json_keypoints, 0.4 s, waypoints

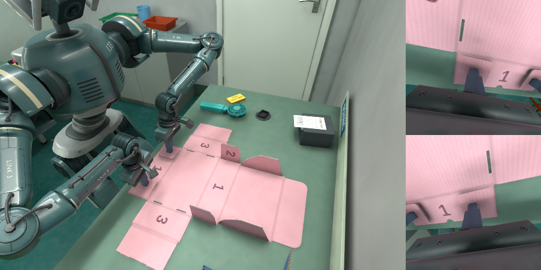R 267 -108 23, -4 13 -99, 2 -99 -13, 0. L 263 65 22, -4 -13 -99, 4 -99 13, 0. Base. Camera 700 -461 676, -35 66 -66, 90 42 -6
{"right": {"points": [272.0, -123.1, 141.5, 266.9, -98.1, 23.8, 267.4, -117.9, 21.3]}, "left": {"points": [268.0, 80.7, 140.4, 263.7, 55.3, 22.8, 262.8, 75.1, 20.3]}, "base": [0.0, 0.0, 0.000]}

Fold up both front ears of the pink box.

{"right": {"points": [263.5, -111.2, 199.2, 262.6, -90.1, 80.6, 265.5, -109.8, 78.8]}, "left": {"points": [288.1, 72.3, 196.5, 286.8, 30.4, 80.1, 281.8, 89.9, 74.2]}}
